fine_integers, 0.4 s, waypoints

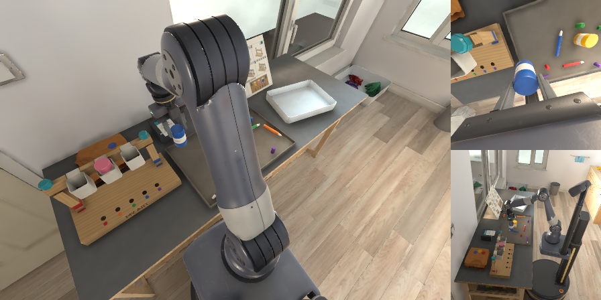R 498 17 269, -15 -3 -99, 16 -99 1, 48. Base. Camera 4 115 784, 51 -31 -80, -52 -86 0
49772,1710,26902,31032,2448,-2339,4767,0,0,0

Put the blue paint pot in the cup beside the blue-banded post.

52699,17064,31706,31154,2104,-2214,4182,6,-20,-2
